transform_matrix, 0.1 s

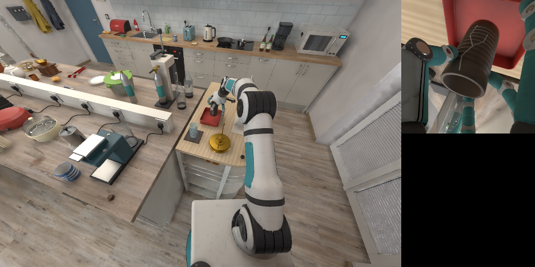R 832 59 149, 39 21 -90, -39 92 4, 54, tips 0 -34 146, 90 -29 145, 21 29 147, -20 29 147, -91 -30 145. Base. Camera 21 185 777, 65 -2 -76, -2 -100 0
matrix: -0.836 -0.388 0.388 0.832 -0.332 0.921 0.206 0.059 -0.437 0.043 -0.898 0.149; gripper: 0.054; thumb: 0.000 -0.034 0.146; index: 0.090 -0.029 0.145; middle: 0.021 0.029 0.147; ring: -0.020 0.029 0.147; little: -0.091 -0.030 0.145
base: 0.000 0.000 0.000

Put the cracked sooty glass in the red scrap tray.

matrix: -0.836 -0.388 0.388 0.831 -0.331 0.921 0.206 0.058 -0.437 0.044 -0.898 0.124; gripper: 0.039; thumb: 0.000 -0.025 0.143; index: 0.089 -0.029 0.145; middle: 0.016 0.021 0.144; ring: -0.015 0.023 0.145
